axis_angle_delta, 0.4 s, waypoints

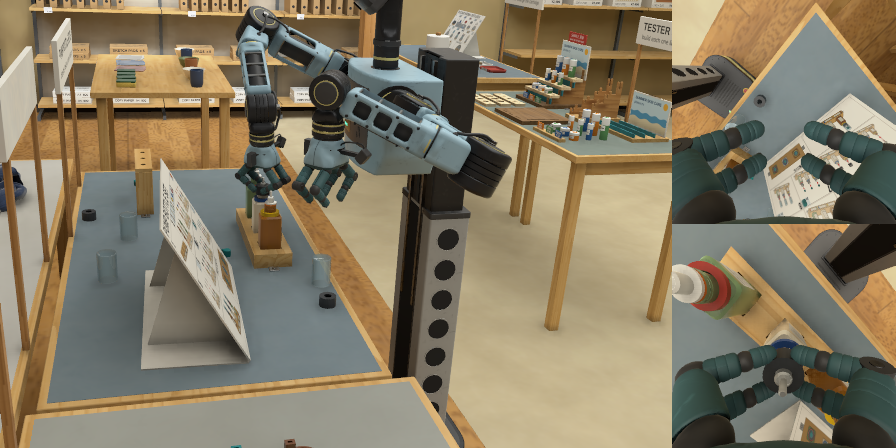R 333 -29 127, -6 -10 -99, -71 70 -3, 11, tips 19 -14 108, 19 14 108, -19 14 107, -19 -15 107. L 289 409 250, 0 0 -100, 75 66 0, 33, tips 19 25 109, 19 -25 109, -19 -24 109, -19 25 109. Base. Camera 628 1726 728, -25 -90 -35, -97 25 5

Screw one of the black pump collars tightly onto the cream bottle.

right position: 0.0 0.0 -0.1; rotation: -0.02 0.01 -1.00 30.8; gripper: 1.3; thumb: 0.0 -0.2 0.0; index: 0.0 0.2 0.0; middle: 0.0 0.2 0.0; ring: 0.0 -0.2 0.0
left position: 0.0 0.0 0.0; rotation: -0.34 0.94 0.03 0.1; gripper: 3.4; thumb: 0.0 0.0 0.0; index: 0.0 0.0 0.0; middle: 0.0 0.0 0.0; ring: 0.0 0.0 0.0
base: 0.0 0.0 0.0
